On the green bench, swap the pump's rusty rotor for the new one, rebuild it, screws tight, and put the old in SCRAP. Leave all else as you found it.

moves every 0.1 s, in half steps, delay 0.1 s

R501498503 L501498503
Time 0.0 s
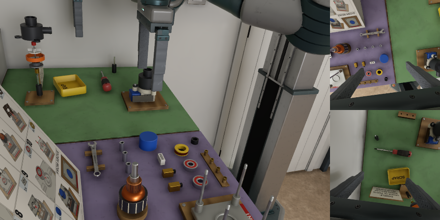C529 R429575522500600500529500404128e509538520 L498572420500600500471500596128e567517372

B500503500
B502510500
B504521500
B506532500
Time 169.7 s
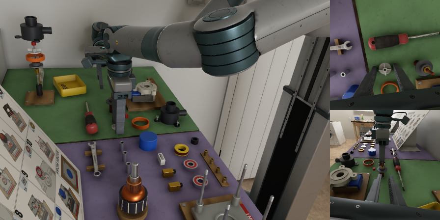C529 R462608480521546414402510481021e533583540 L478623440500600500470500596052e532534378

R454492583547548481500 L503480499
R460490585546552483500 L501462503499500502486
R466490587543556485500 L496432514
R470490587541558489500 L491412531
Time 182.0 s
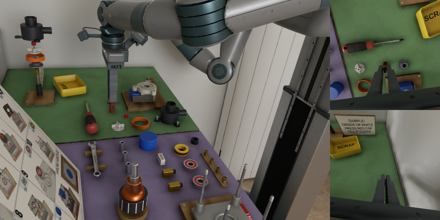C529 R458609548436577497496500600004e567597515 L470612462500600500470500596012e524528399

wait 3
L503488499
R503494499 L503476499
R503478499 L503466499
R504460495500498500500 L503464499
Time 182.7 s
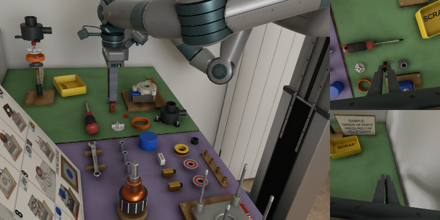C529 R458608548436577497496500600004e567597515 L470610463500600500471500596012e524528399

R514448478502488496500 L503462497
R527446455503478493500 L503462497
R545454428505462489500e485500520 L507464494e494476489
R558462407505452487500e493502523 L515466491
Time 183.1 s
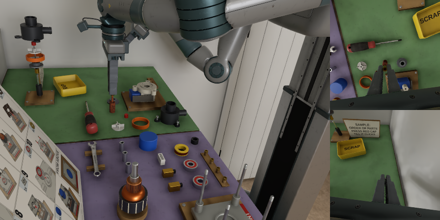C529 R460601544438578494490499599004e565596515 L470604462500600500470500596012e523525397

R567468396506442485500e496502524 L535464480
R572470389504438486500e495500517 L556462469
R573470388502436490500e494500524 L580458453
R571468387499436491500e501506574 L598456441
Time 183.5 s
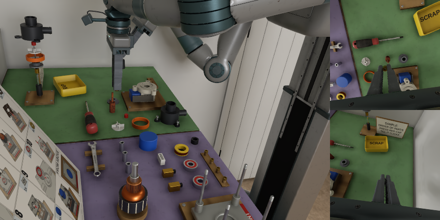C529 R469596529447583480462498592004e564596518 L475599459500600500470500596012e523521392

R572470385498436495500e504506614 L604454437
R576470386495434496500e502500631 L600456442
R579472388492434499500e497496605 L582464454
R578470387488434502500e492494577 L562474465
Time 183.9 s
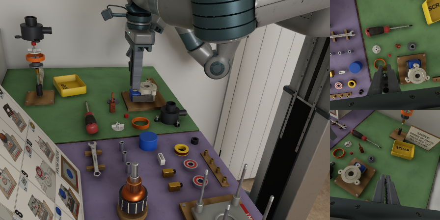C529 R479592511459584464433499574004e565597531 L490593450499600500470500596012e528519376

R575470388488436504500e488490575 L538484477
R571468389486438507500e483484586
R565476402486446507500e485482587
R556486417486454507500e492484575
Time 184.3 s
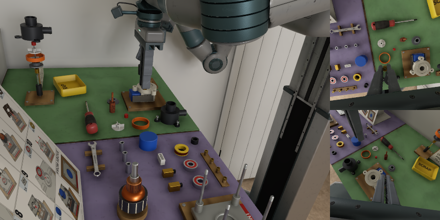C529 R490587494472581448412500548004e564596544 L496590446500600500470500596012e530518369

R542506442488468504500e507492551 L504498502
R528520464492480503500
R516522483
hold
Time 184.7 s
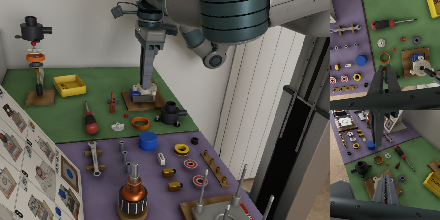C529 R496588485480577440405500532004e564594554 L496590447500600500470500596012e530518369

hold
hold
hold
R503498499
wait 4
R502506501
R502514501
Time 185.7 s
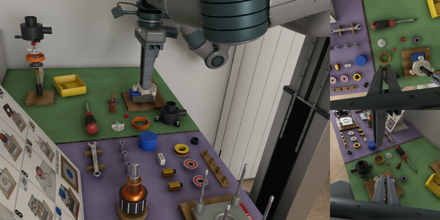C529 R496589484480577439405500531004e566594555 L496590447500600500470500596012e530518369

R502520501
R502522501
R503524499
R503526499
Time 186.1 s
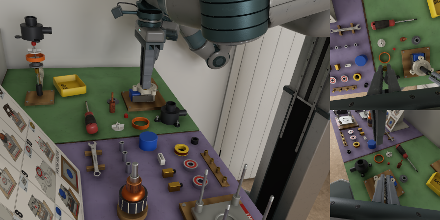C529 R496592485480577439405500531004e568594555 L496590447500600500470500596012e530518369

R503532499
R503536499
R503538499
R503534499
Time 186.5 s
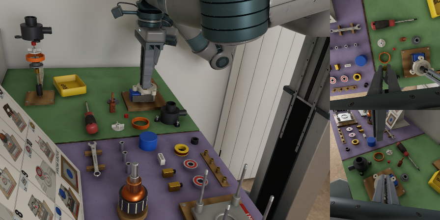C529 R496597485480577439405500531004e572595555 L496590447500600500470500596012e530518369

R504528500
R503520499
R503512499
R503506499
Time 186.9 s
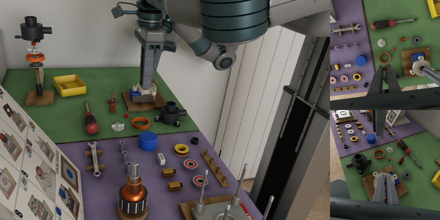C529 R496602485480577439405500531004e575596556 L496590447500600500470500596012e530518369

hold
hold
hold
R503498499500500500517
hold
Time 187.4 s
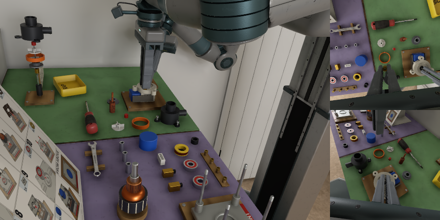C529 R496603485480577439405500531004e576596556 L496590447500600500470500596012e530518369

hold
R503498499
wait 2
R503496499
R503480499
R501464498
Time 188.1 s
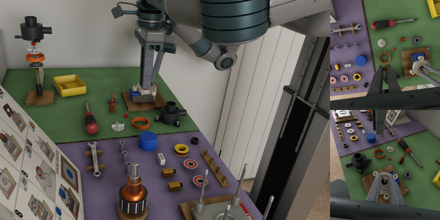C529 R496603485480577439405500531021e576596556 L496590447500600500470500596012e530518369

R493446497
R477442493500502500532 L504498502
R445452486500504500500 L502498516
R413468479500508500500 L503498534
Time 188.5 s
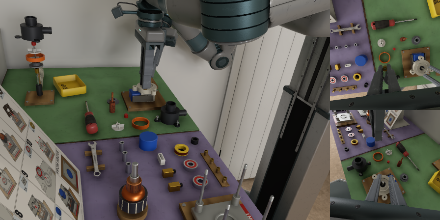C529 R494596484480577439405500532039e571595555 L496590447500600500470500596012e530518369

R386484478503510499500 L502498562
R366490483503512499500 L502498588
R357492494503514499500 L504498610
R355492509502514501500 L504498625
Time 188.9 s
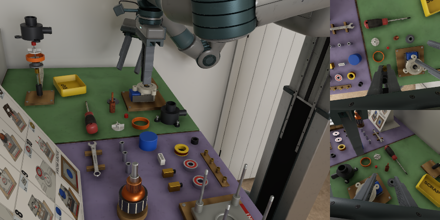C529 R477593481477577441407501536053e556593549 L496590456501600500470500596012e528519376

R358494527502516501500 L504500630501500503500
R365494548502518501500 L505502628
R376494569502518501500 L506510611
R388494587502518501500e441462532 L504518588e488510586
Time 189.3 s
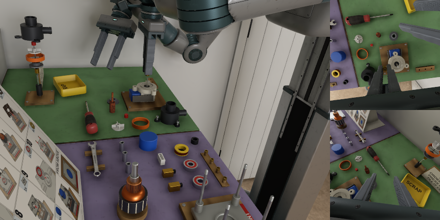C529 R454593486473578444410501544053e541587546 L496591476500600500470500596012e523521394

R408494600502518501500 L505526556
R426492604502516501500 L503528529
R449494591502512501500 L504522510
R466494570501510503500
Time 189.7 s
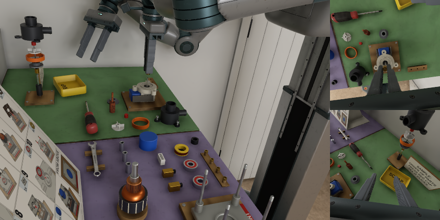C529 R440592501469579446414501552053e534582552 L497595486500600500470500596012e522522404

R481496544
hold
hold
hold
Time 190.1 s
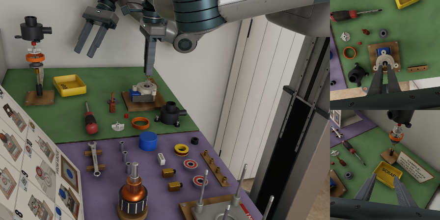C529 R436592508466578448416500554053e533580556 L497596486500600500470500596012e522523405

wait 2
L502504501
L500512500
L500518500
L503522499
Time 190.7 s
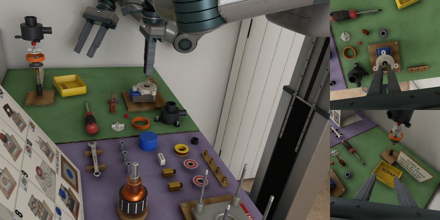C529 R436592509466578448416500555053e533580556 L497596486500600500470500596012e522524405

L503530499
L503536499
L503536499
L503530499
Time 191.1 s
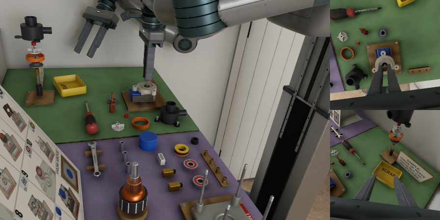C529 R436592509466578448416500555053e533580556 L497601486500600500470500596012e523527405

L503524499
L503518499
hold
L503504499
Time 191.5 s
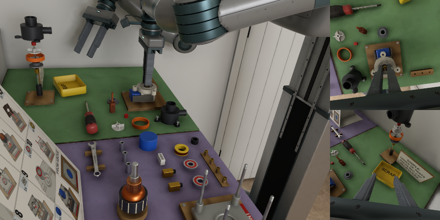C529 R436592509466578448416500555053e533580556 L497606486500600500470500596012e524529406

hold
hold
L503500499500500500515
hold
